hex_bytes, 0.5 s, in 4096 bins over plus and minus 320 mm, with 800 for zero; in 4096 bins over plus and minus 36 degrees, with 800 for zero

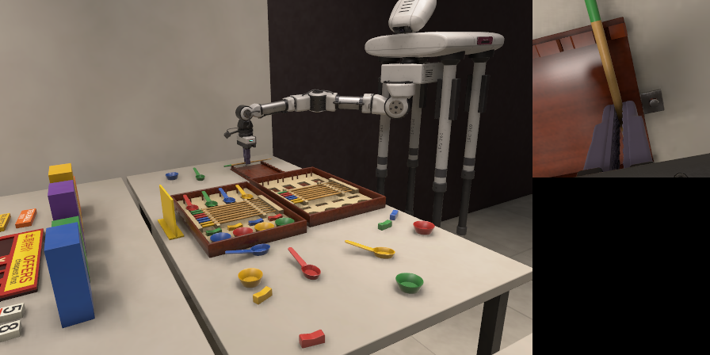R -107 459 1740, 0 100 1, -45 0 89, 6. Base. Camera 492, -1 30 95, 100 4 0

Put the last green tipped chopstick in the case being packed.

7D65BD6FF800800800FFF800800800
